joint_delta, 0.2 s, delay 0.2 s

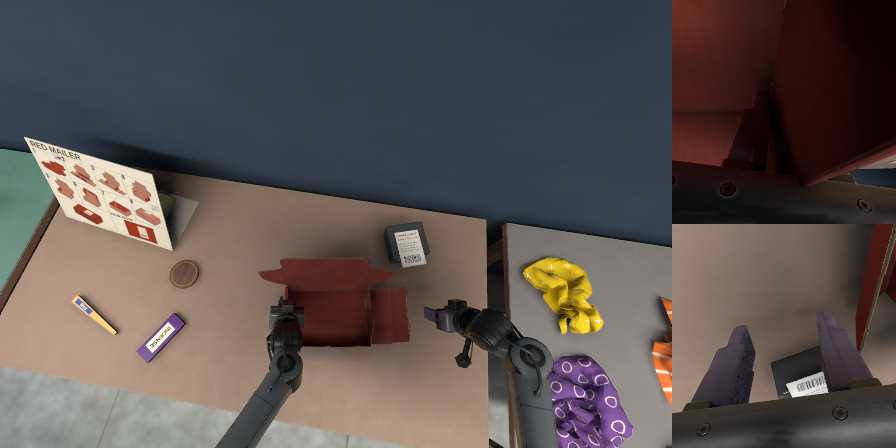R joints -27 9 15 106 -53 -54 40, 292 -279 128, 26 19 -95, -8 98 18, 52. L joints -19 0 -27 78 33 -27 -4, 331 154 26, 54 15 -83, 0 98 18, 25. Torso joints 669. Base. Head 0 69. Camera 216 0 996, 36 0 -93, 0 -100 0

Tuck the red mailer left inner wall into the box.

R500500504503492498505500 L513493497451504551516499 T498
